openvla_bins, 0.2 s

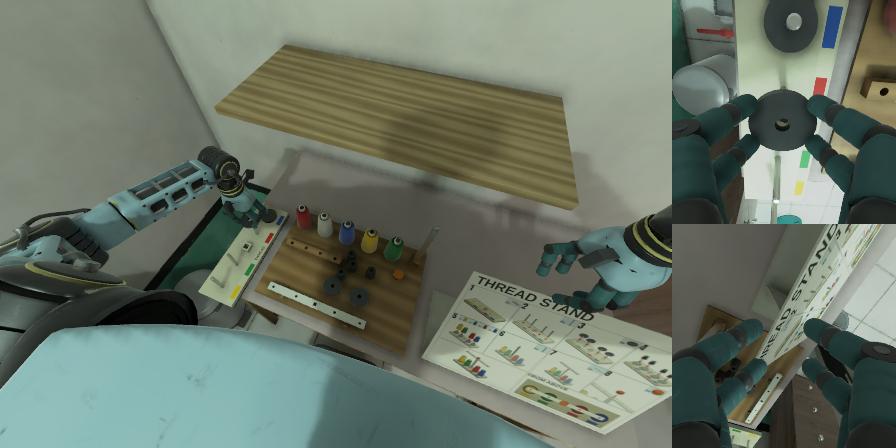R 380 98 405, 0 53 85, 11 84 -53, 29, tips 19 -23 131, 19 23 131, -19 23 131, -19 -23 131. L -265 -18 737, 1 53 85, 95 25 -17, 37, tips 19 25 130, 19 -28 131, -19 -28 131, -19 26 131. Base. Head 18 58. Camera 730, 0 -53 -85

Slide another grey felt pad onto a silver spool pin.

128 128 128 128 128 128 68 128 128 128 128 128 128 128 128 128 128 128 128 128 129 129 128 128 128 49 128 128 128 128 128 128 128 128 128 128 128 128 128 128 128 128 128
